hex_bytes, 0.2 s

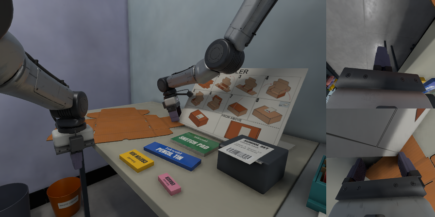R 72 236 815, 31 94 -13, -26 -4 -96, 81. L -248 268 436, 0 100 0, 79 0 61, 0. Base. Camera 260, 0 23 97, 100 -1 0

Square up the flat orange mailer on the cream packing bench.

8187BD80C80E80079C26A800800800800800800FFF800800800
